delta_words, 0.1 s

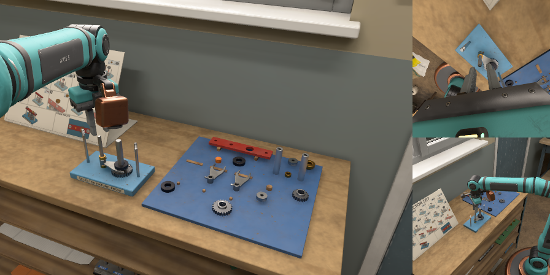R -267 474 807, 0 100 -1, 78 0 63, 24. Base. Camera 619, 1 52 85, 100 -3 0

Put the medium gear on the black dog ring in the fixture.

R right 38 up 9 near 17 ccw 5 open 37 B500500500
